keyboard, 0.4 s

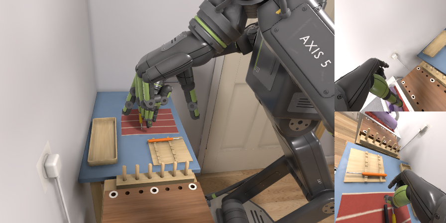R -29 504 772, 0 100 1, -35 1 -94, 11, tips 15 28 124, 15 65 126, 6 44 74, -10 40 66, -22 39 60. L 1 188 321, 0 100 0, 100 0 -1, 72, tips 15 12 123, 15 -106 124, 6 -43 75, -10 -40 66, -22 -39 60. Base. Camera 565, 3 50 86, 100 -7 0

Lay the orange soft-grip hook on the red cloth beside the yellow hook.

R> d17 s29 q16 L> x1
